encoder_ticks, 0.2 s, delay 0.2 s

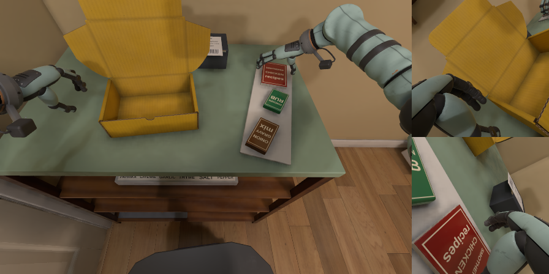R joints 76 60 -52 55 130 -73 -51, 686 -324 32, 25 -7 -97, 35 94 3, 81, tips 13 -18 98, 18 98 98, 4 99 100. L joints 38 40 8 133 82 -113 54, 508 230 125, 32 -12 -94, -88 33 -34, 36, tips 12 -15 104, 18 -64 105, 3 -63 105. Torso joints 174. Base. Camera 185 -11 417, 54 -9 -83, -12 -99 3
2917,2731,1455,2674,3527,1212,1465,81,13,-18,98,18,98,98,4,99,100,2479,2502,2138,3559,2986,767,2667,36,12,-15,104,18,-64,105,3,-63,105,174,0,0,2048

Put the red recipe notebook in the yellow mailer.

2901,2720,1459,2666,3519,1227,1446,81,13,-20,97,18,99,98,4,99,100,2479,2502,2138,3559,2986,767,2667,36,12,-15,104,18,-64,105,3,-64,105,174,0,0,2048
